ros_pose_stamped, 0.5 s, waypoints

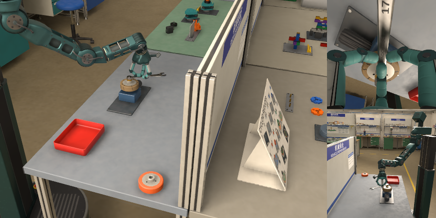R 572 287 129, -3 -2 -100, -22 -97 2, 12, tips 0 -15 137, 15 9 138, -9 5 133. Base. Camera 676 -1417 1059, 1 83 -55, 100 0 2
pose: {position: {x: 0.5720, y: 0.2873, z: 0.1288}, orientation: {x: 0.993, y: -0.113, z: -0.015, w: 0.011}}
gripper: {position: 0.0119}
thumb: {thumb_x: 0.0000, thumb_y: -0.0150, thumb_z: 0.1373}
index: {index_x: 0.0154, index_y: 0.0089, index_z: 0.1380}
middle: {middle_x: -0.0086, middle_y: 0.0050, middle_z: 0.1325}
base: {forward: 0.0000, left: 0.0000, turn_left: 0.000}

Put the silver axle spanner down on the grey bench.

pose: {position: {x: 0.5731, y: 0.2843, z: 0.1255}, orientation: {x: 0.984, y: -0.158, z: -0.081, w: 0.031}}
gripper: {position: 0.0000}
thumb: {thumb_x: 0.0000, thumb_y: -0.0116, thumb_z: 0.1339}
index: {index_x: 0.0094, index_y: 0.0059, index_z: 0.1340}
middle: {middle_x: -0.0097, middle_y: 0.0054, middle_z: 0.1341}
